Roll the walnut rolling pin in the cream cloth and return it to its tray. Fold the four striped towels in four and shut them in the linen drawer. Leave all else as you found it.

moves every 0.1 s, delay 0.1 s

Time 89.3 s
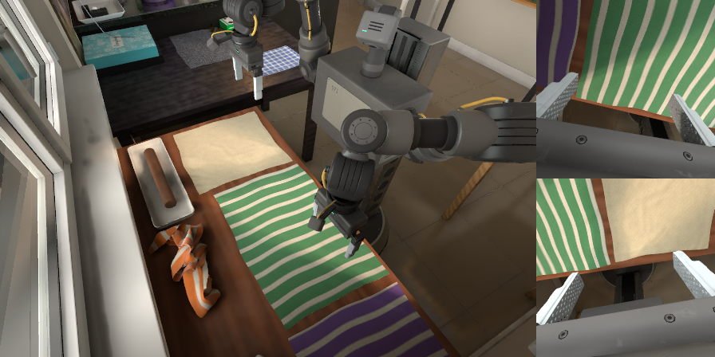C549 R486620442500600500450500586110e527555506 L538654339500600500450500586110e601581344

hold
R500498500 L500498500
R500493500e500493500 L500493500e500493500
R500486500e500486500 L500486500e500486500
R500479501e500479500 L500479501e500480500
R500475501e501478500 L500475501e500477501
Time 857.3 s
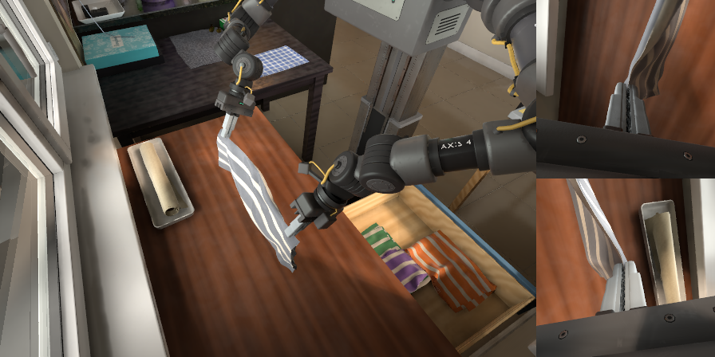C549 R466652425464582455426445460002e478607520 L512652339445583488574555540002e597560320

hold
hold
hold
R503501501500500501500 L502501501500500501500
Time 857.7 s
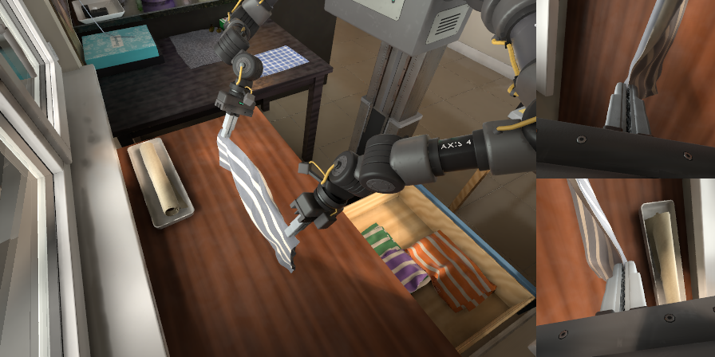C549 R466652425464582455426445460002e478607520 L512652339445583488574555540002e597560320

R505503502 L505503502e503501500
R510507504499500501500 L510507503499500502500e507504500
R513509506499500502500 L513509504e510504499
R517512508499500502500 L517512506499500502500
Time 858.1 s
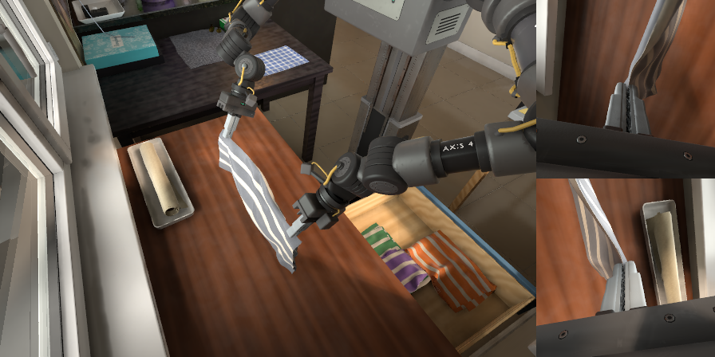C549 R468654426463581455427445461002e478608521 L514654339444582487573556539002e599560320

R518512508499500502500 L518513507499500502500
R518513508499500502500 L519514507499500502500
R519514509499500502500 L519514508499500502500
R518514509498500502500 L518514508499500503500
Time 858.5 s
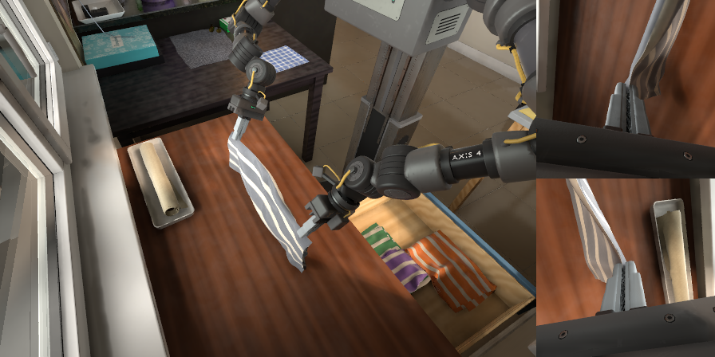C549 R475659429461580454428442461002e480610526 L521659342442581486572558539002e604564320

R518514509498500503500 L518515509499500503500
R519515510498500503500 L519517510499500504500
R520516510498499503500 L519517510498500504500
R520518510498500503500 L520518510498500504500
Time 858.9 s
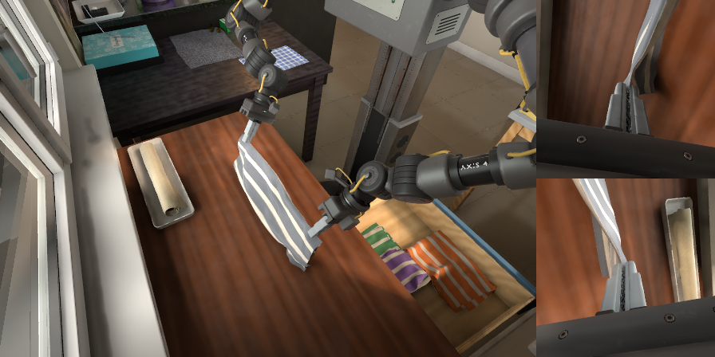C549 R483665433458577452430439462002e477607529 L528665346439578485570561538002e610570321

R520519510498500504500 L520518511498500504500
R519519511498500504500 L520519511498500504500
R518518511498500504500e500495461 L519518510498500504500e506519508
R517518511498501503500e509506468 L517517510498500504500
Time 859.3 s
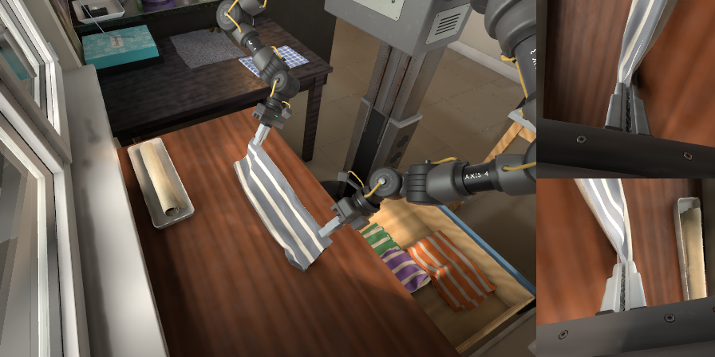C549 R490671436455574450433435463002e472600518 L535671349436575484567565537002e615578324

R516518511498501503500e516514473 L516517510498500504500
R515518510498501504500e521520479 L516518510498500503500
R515518509498500504500e525524487 L515517509498500503500
R515518508498500504500e527526495 L514517509498500504500
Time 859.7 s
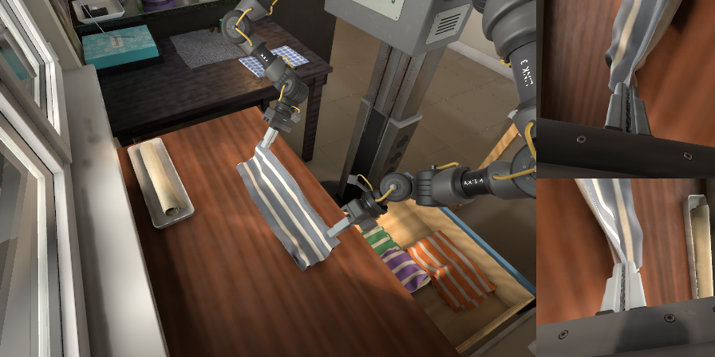C549 R497678441452571448436432465002e477605508 L542679353433572482564569535002e617585328

R514517508498500504500e528526503 L514517509498500504500e509522514
R513515508498501504500e528526509 L513516508498500504500e513521515
R513514508498501504500e528524513 L513515507498500503500e512520514
R512514507498500504500e526522515 L512513507498500503500e508518513
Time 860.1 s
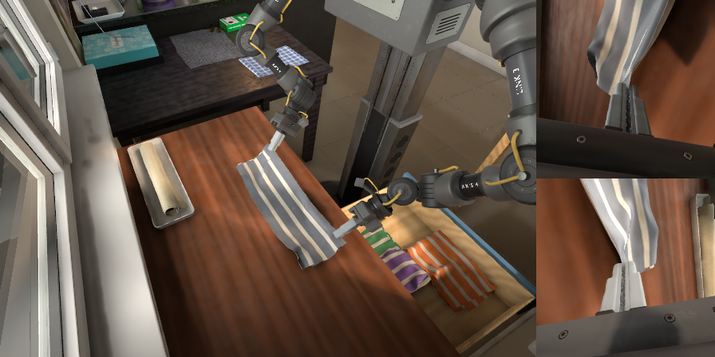C549 R503686444448567446440427467002e488615509 L549686357429567480560573533002e620594333

R512513507498500503500e525520516 L512512507498500504500e505516512
R511512507498500503500e525519517 L511512507498500504500
R511510507498500503500e524516516 L511510506498500503500
R509508506498500503500e521512513 L509508506498500503500
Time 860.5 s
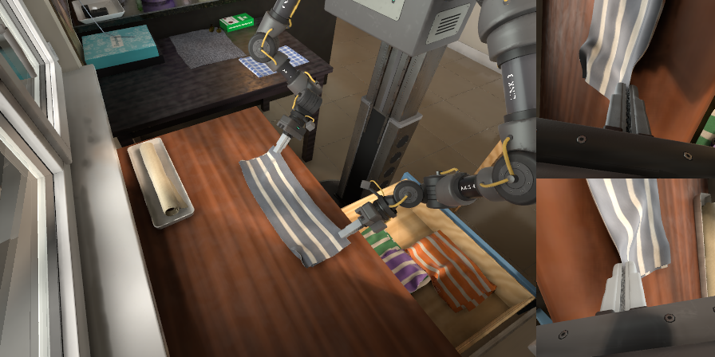C549 R508691447445563445443424469002e498623515 L554691360426563478556577531002e622600338

R506506504499500503500e516509510 L506505505
R503503502 L503503502499500501500
hold
hold
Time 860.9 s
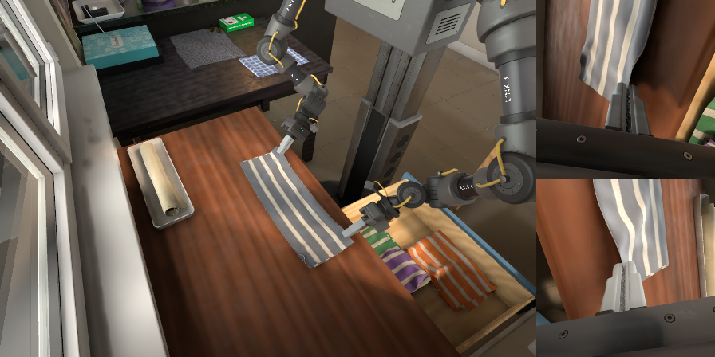C549 R511694449443560444446421470002e505627519 L556694362424561477554579529002e623604341

L500500500
hold
hold
hold
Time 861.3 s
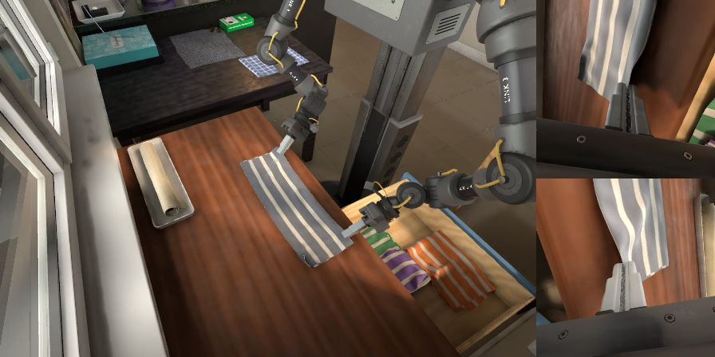C549 R511694449443560444446421470002e505627519 L556694361424561477554579529002e623604341

hold
hold
R500500500500500500510 L500500500500500500510
R500500500499500500506 L500500500500500500506
hold
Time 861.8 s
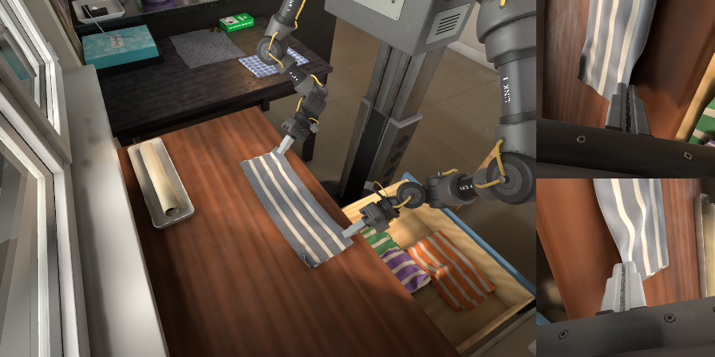C549 R511694449443560444446421470007e505627519 L556694361424561477554579529003e623604341

R500500501500500500500
hold
hold
R500500500500500500507 L500500501500500500507
hold
